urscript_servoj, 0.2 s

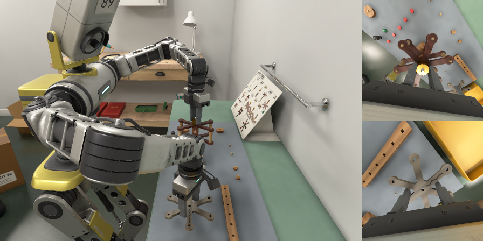R joints 104 45 -125 114 -91 63 -83, 390 -194 844, 0 0 -100, -51 -86 0, 62. L joints 107 36 -101 108 102 -85 -78, 411 117 980, 0 0 -100, 53 -85 0, 29. Torso joints 387. Base. Camera 383 -716 1386, -3 90 -44, 100 4 0
servoj([1.8151, 0.7824, -2.1847, 1.9899, -1.5870, 1.1028, -1.4512]) # right
rq_move(110) # right
servoj([1.8596, 0.6255, -1.7618, 1.8795, 1.7844, -1.4805, -1.3576]) # left
rq_move(189) # left
set_torso([0.387])
set_base([0.000, 0.000, 0.0000])

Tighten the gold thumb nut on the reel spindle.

servoj([1.8182, 0.7830, -2.1834, 1.9914, -1.5842, 1.1056, -1.4517]) # right
rq_move(121) # right
servoj([1.8460, 0.6246, -1.7423, 1.8698, 1.7840, -1.5022, -1.8407]) # left
rq_move(255) # left
set_torso([0.386])
set_base([0.000, 0.000, 0.0003])
